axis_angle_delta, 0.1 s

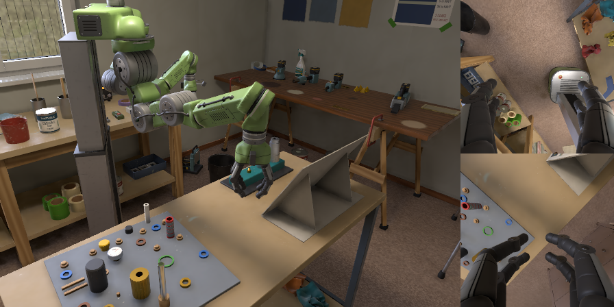R 361 -633 259, 0 1 -100, 94 -34 0, 27, tips 19 -21 146, 18 22 146, -18 21 146, -18 -21 147. L 346 400 168, 0 0 -100, 0 -100 0, 126, tips 18 74 147, 18 -74 147, -18 -74 147, -18 74 147. Base. Camera 97 -1373 751, 24 87 -44, 97 -25 2

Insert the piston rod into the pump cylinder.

right position: -5.4 -3.7 -0.8; rotation: -0.85 0.52 -0.11 0.4; gripper: 2.7; thumb: 0.0 0.0 0.0; index: 0.0 0.0 0.0; middle: 0.0 0.0 0.0; ring: 0.0 0.0 0.0
left position: 0.0 0.0 0.0
base: 0.0 0.0 0.0
